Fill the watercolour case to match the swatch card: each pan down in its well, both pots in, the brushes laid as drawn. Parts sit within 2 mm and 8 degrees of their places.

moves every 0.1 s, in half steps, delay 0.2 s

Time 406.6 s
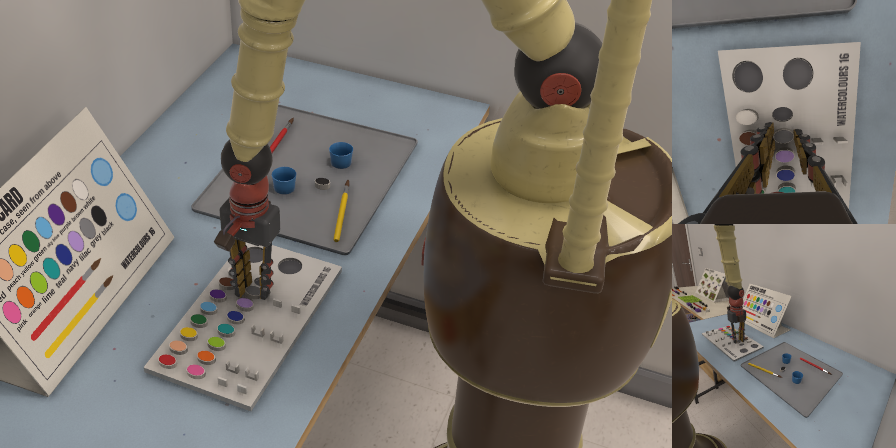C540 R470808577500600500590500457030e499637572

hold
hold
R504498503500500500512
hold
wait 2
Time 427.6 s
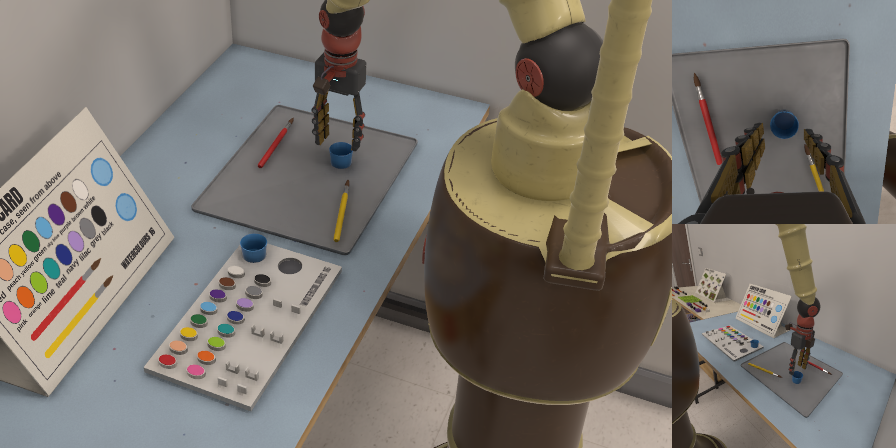C540 R509798676499600499590500457062e537637633

hold
hold
hold
hold
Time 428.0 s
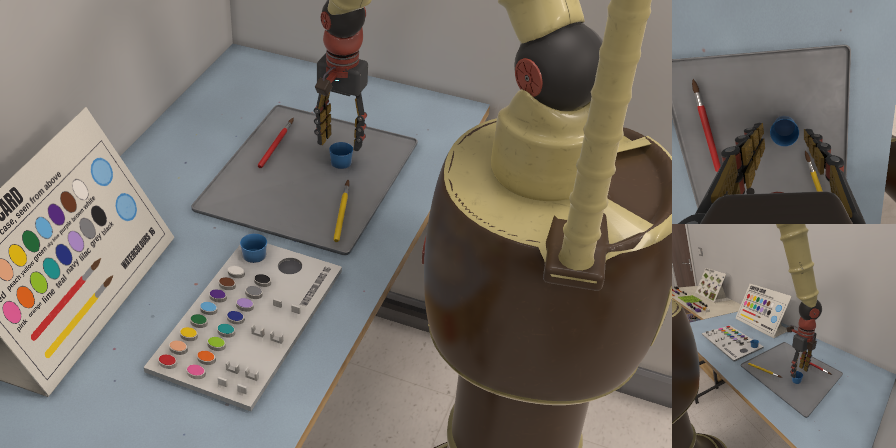C540 R509799677500600500590500457062e536637633

hold
R501494496
hold
hold
hold
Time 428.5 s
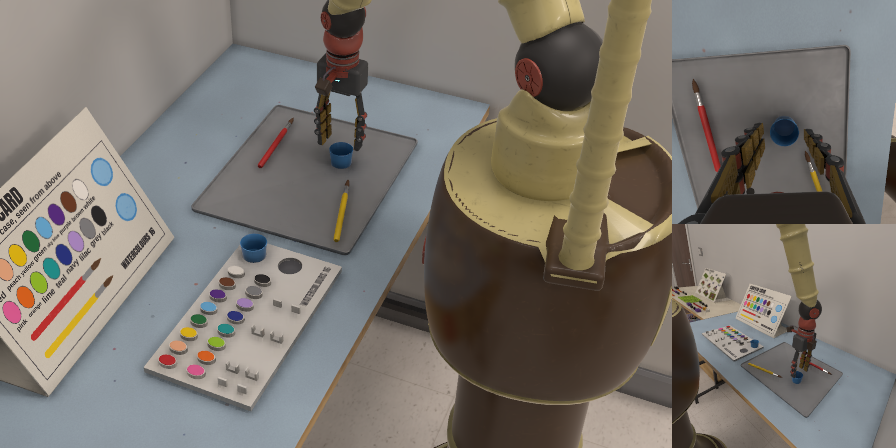C540 R509799677500600500590500457062e536637633

R502514498
R503528496500500500482
R503528496
R500520498
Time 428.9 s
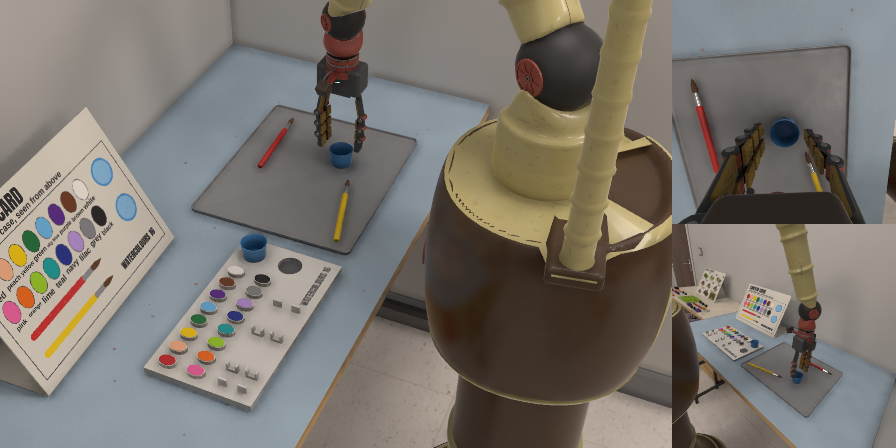C540 R510802677500600500590500457062e536640634

hold
R503500496
hold
hold
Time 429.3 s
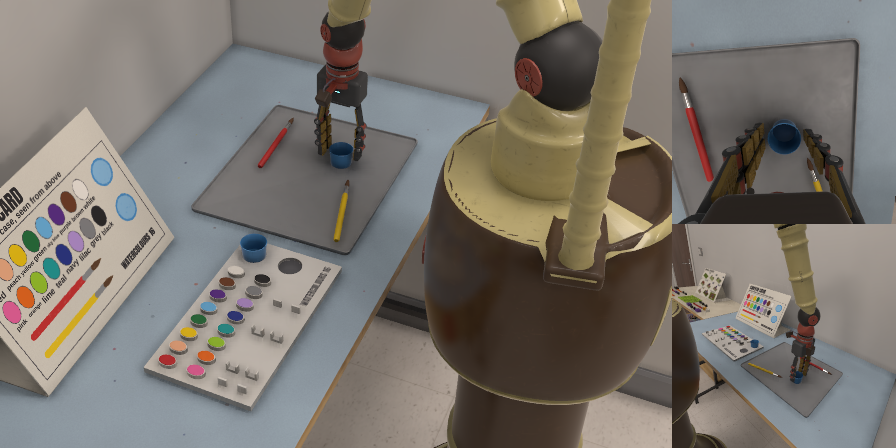C540 R509805677500600500590500457055e535642635

hold
hold
R500484498
R501468496
R499450487
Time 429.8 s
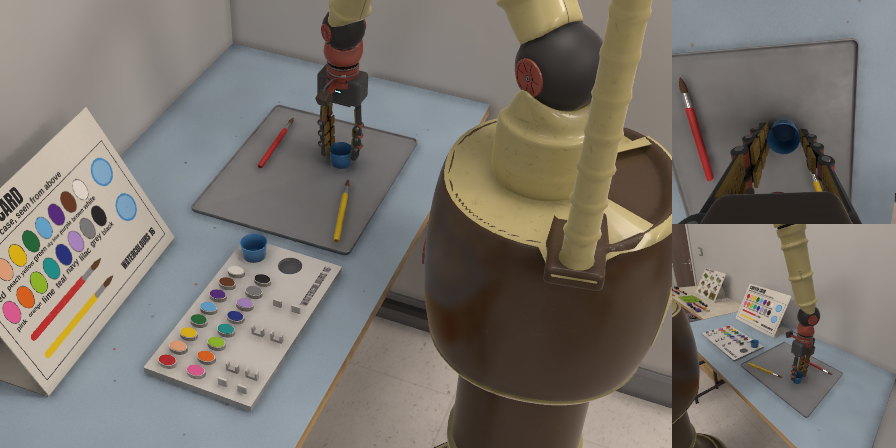C540 R510805677500600500590500457047e535641635

R496442473
R485446444
R475460413
R469476393
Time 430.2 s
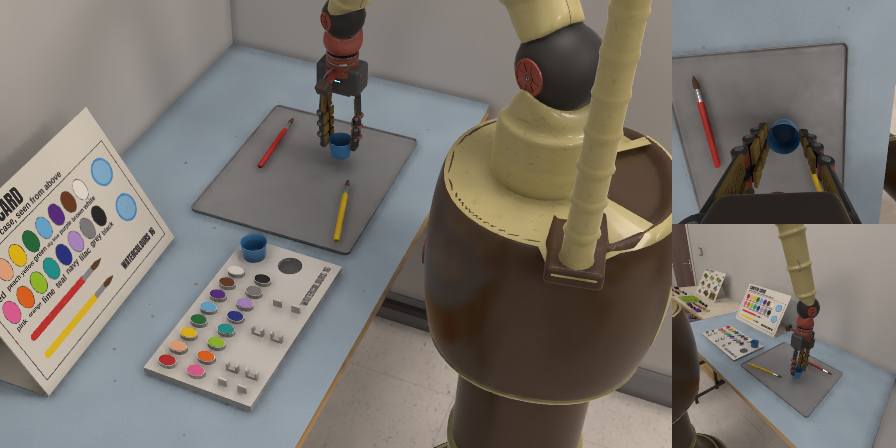C540 R509795673500600500590501457047e536631629

R466486387
R469494383
R469496385
R467498385
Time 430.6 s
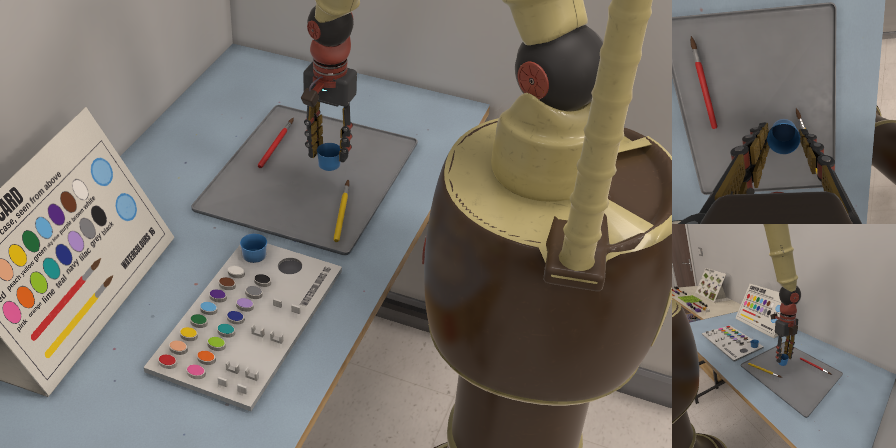C540 R501791650500600501590500457047e529624616

R467498383
R467498383
R467500383
R467504385
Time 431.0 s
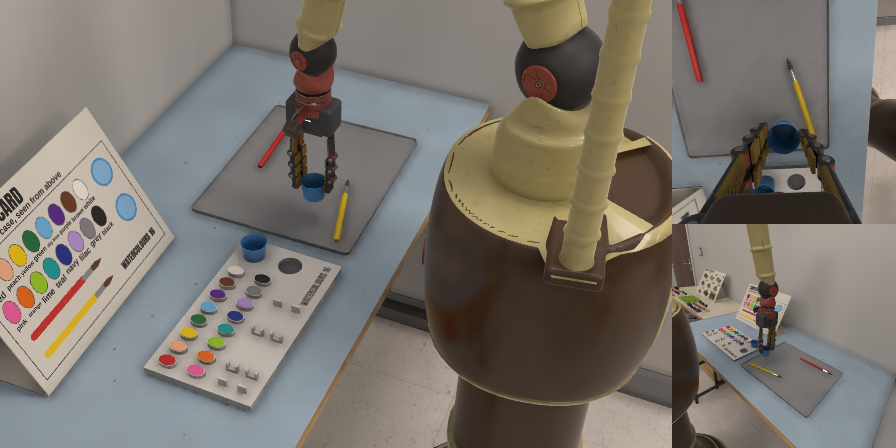C540 R494791625501600501590500457047e521622601

R468510389
R474520409
R483528435
R490530467
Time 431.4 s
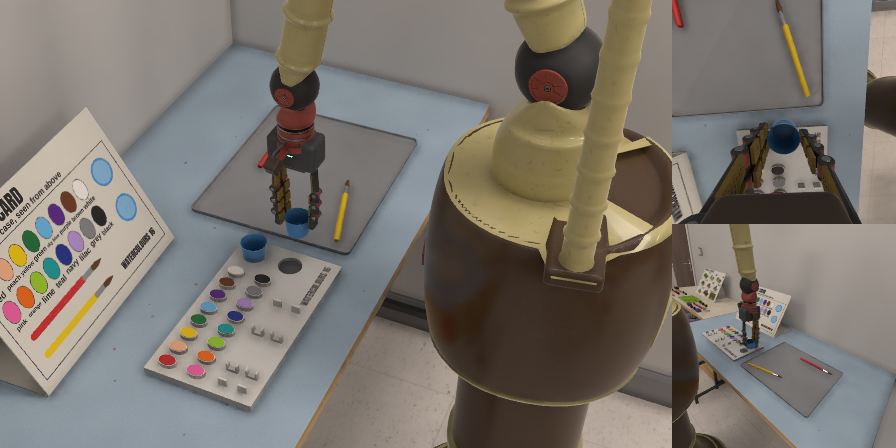C540 R487793601500600501590500457047e513623587

R498526491
R500514502
hold
R502498500
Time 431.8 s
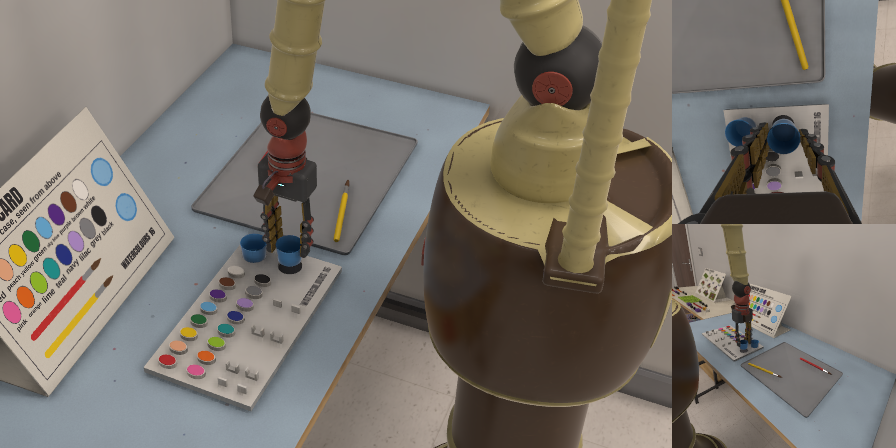C540 R485799595500600500590500457047e510628585

hold
hold
hold
hold
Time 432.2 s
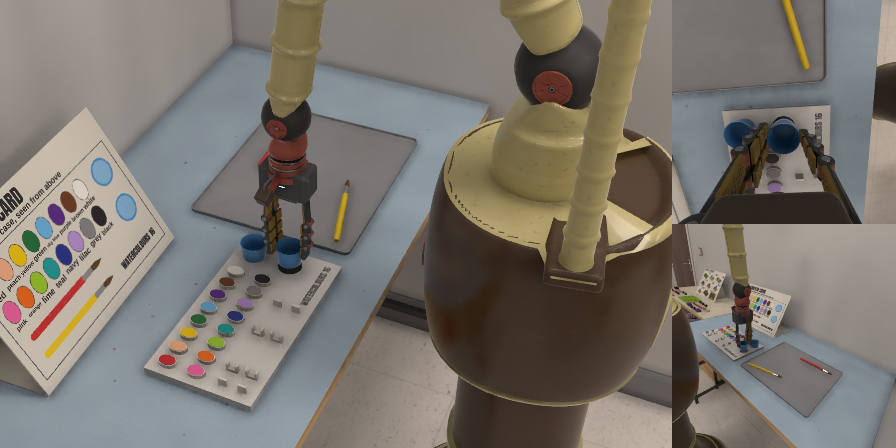C540 R485799595500600500590500457047e509628585

R502498502
hold
hold
R502496500
hold
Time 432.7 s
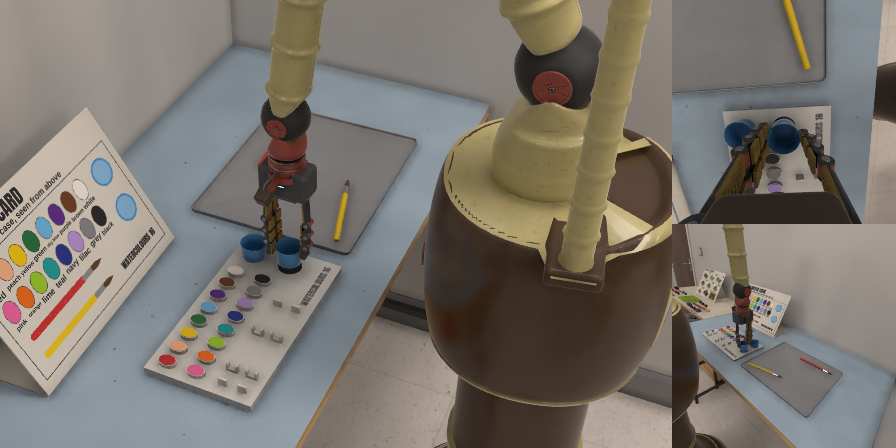C540 R485799595500600500590500457047e509628585

R502502500
R502512500
R504516501
R502514500
R502510500
R502508500
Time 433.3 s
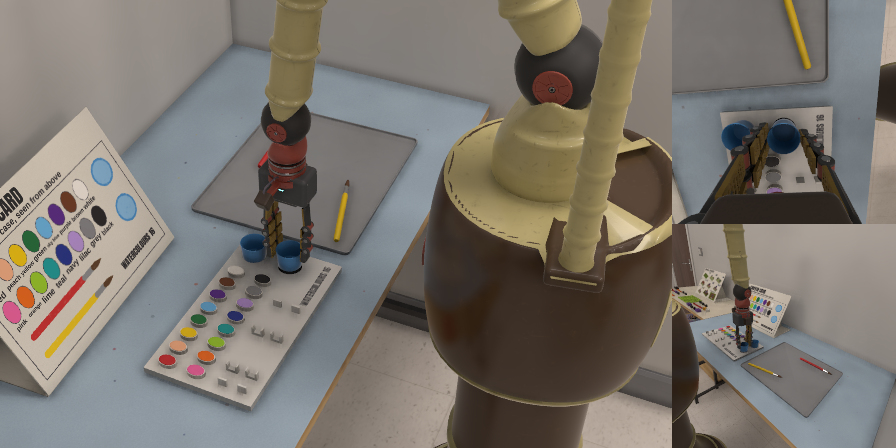C540 R485802595500600500590500457047e508631586

R502504500
hold
hold
R502498500500500500514
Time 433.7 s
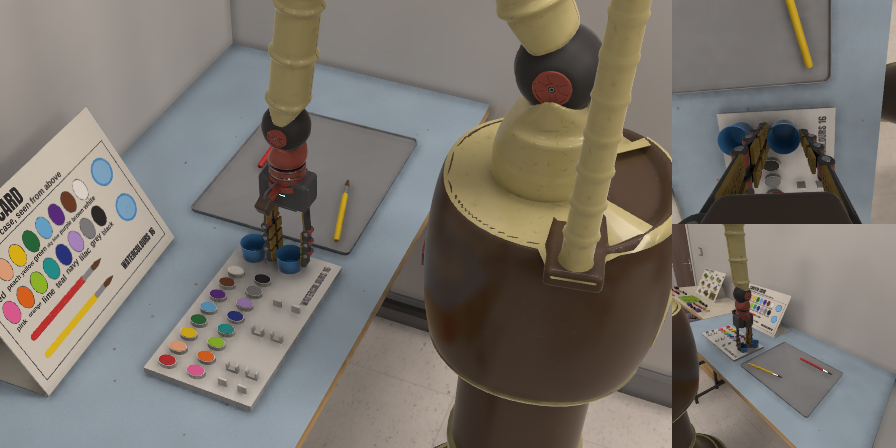C540 R485804595500600500590500457047e507632586

hold
hold
hold
hold
hold
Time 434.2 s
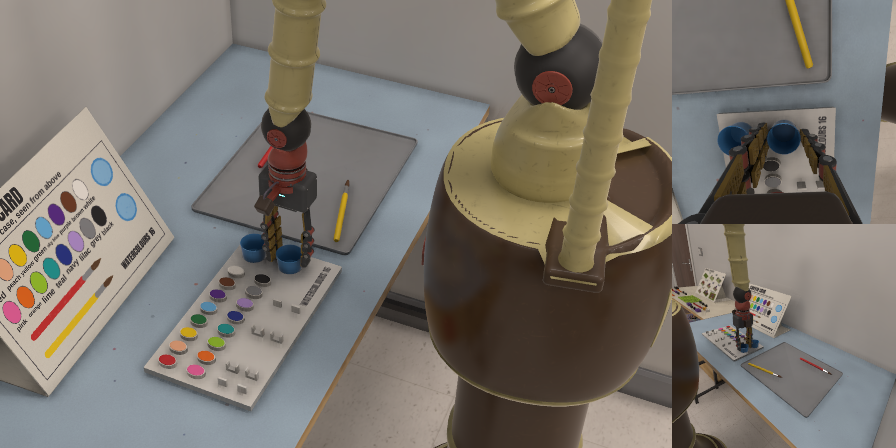C540 R485804595500600500590500457057e507632586

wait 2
R502490500
R502478500
R500466510
R498462528
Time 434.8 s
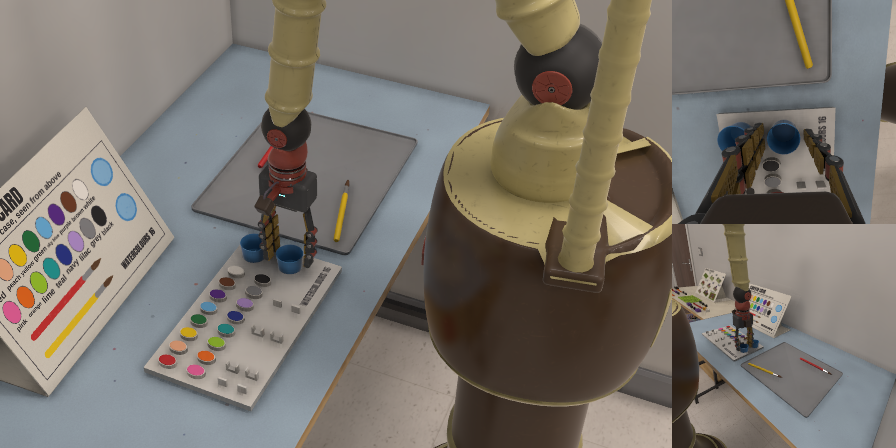C540 R485803595500600500590500457062e508631586

R496468556500500500461
R492478588
R487486612500498500500
R487490620500496500500
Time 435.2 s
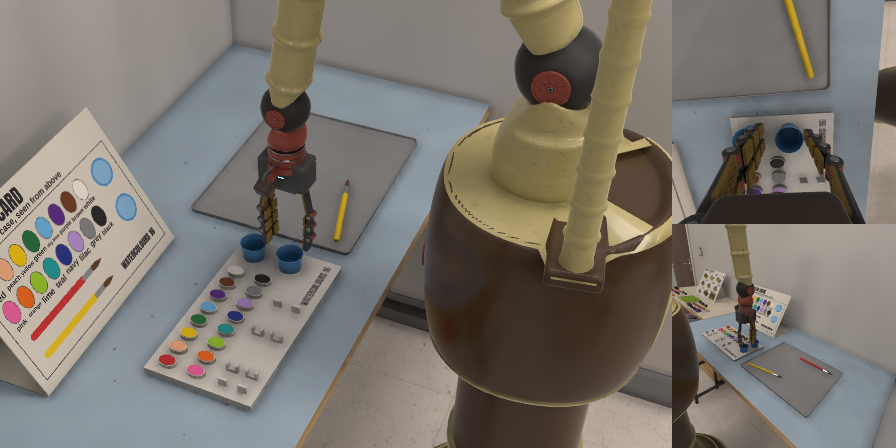C540 R484797604500600500590500457062e512627592

R487494622502496500500
R487496620502496500500
R488496618502496500500
R488496618502496500500
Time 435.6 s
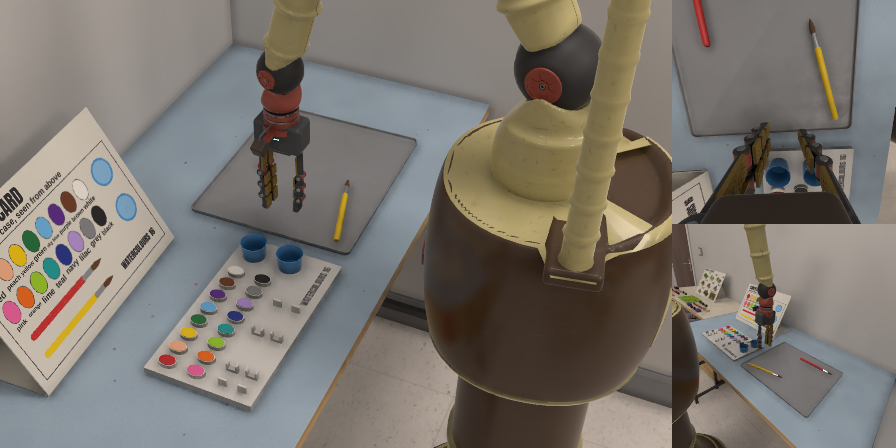C540 R481796630500600499591500459035e516630607

R485496620502496500500
R485496620502496500500
R485498620
R488500618504496501500
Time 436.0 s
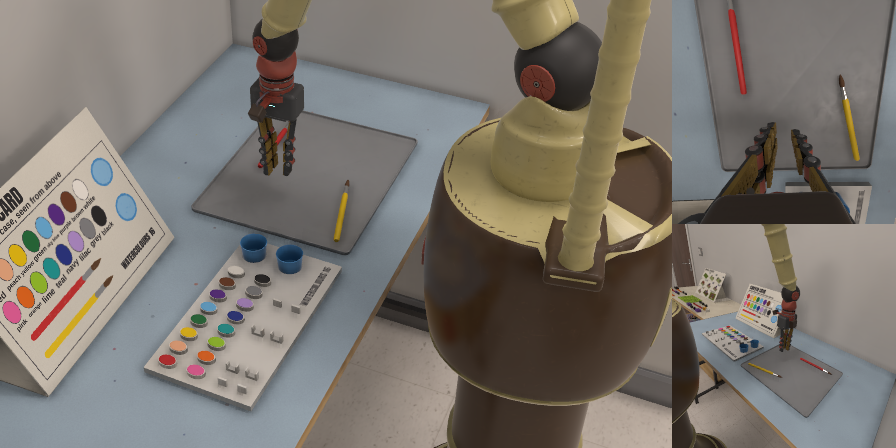C540 R478796656500600499592500462023e519637620

R487510610
R488520596502498500500
R492528570
R496528538
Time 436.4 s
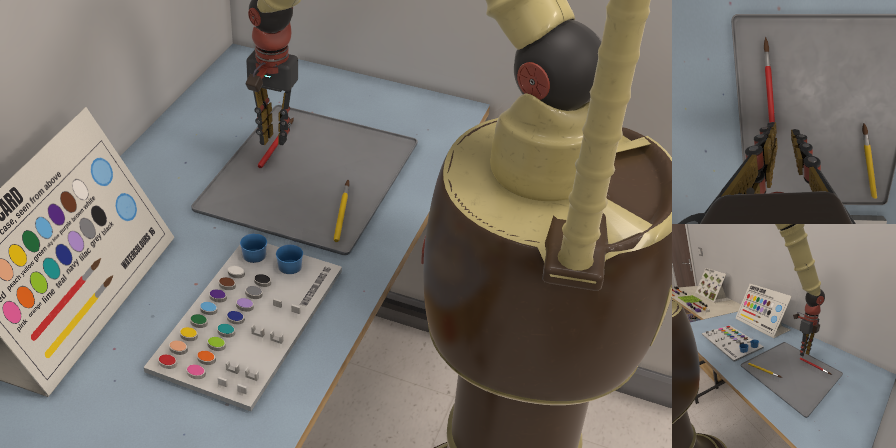C540 R475798681500600499593500464023e520649632

R500518510
R500504498
hold
hold
